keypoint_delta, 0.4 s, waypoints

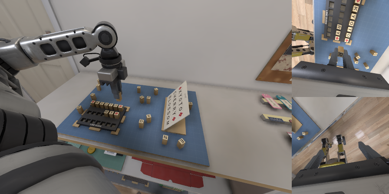R 286 168 11, 0 100 0, 80 0 -60, 110. L -111 280 352, 0 100 0, 23 0 97, 17. Base. Head 37 40. Camera 432, 0 65 76, 100 0 0

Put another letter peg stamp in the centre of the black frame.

R500500500500499501500499501 L420551500496500483502500517 B500500500
